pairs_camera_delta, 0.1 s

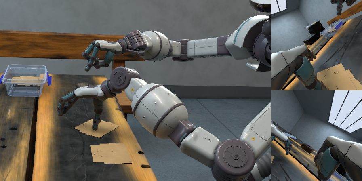R -198 -95 1668, -61 78 -9, -61 -55 -57, 0, tips 29 54 100, 26 59 153, 9 55 93. L -205 103 1480, -33 87 35, 89 41 -18, 114, tips 25 4 153, 30 -130 154, 6 -130 154. Camera 1373, 8 -95 -30

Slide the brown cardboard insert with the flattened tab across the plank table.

R: position x=+0 y=-19 z=+23 rotation rx=-0.3 ry=+2.8 rz=+1.0 thumb thumb_x=+1 thumb_y=+1 thumb_z=+0 index index_x=+0 index_y=+2 index_z=+0 middle middle_x=+0 middle_y=+0 middle_z=+0 | L: position x=+37 y=+2 z=+20 rotation rx=+0.4 ry=-0.2 rz=+0.4 grip=+4 thumb thumb_x=+4 thumb_y=+4 thumb_z=-1 index index_x=+0 index_y=+0 index_z=+0 middle middle_x=+0 middle_y=+0 middle_z=+0
